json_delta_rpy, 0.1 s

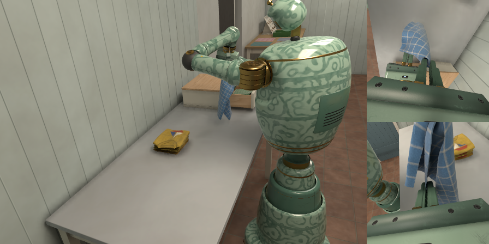R 451 47 1003, -42 71 -57, 86 51 0, 2. L 468 78 1128, 29 6 -96, 74 61 26, 8. Base. Camera -762 970 1558, 81 -40 -43, -48 -87 -9

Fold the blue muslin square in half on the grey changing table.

{"right": {"position": {"x": -0.2, "y": -1.1, "z": 2.3}, "rotation": {"roll": -0.1, "pitch": -0.1, "yaw": -0.6}, "grip": 0.05}, "left": {"position": {"x": 2.4, "y": 3.4, "z": -0.1}, "rotation": {"roll": 0.0, "pitch": 0.4, "yaw": 1.8}, "grip": 0.04}}
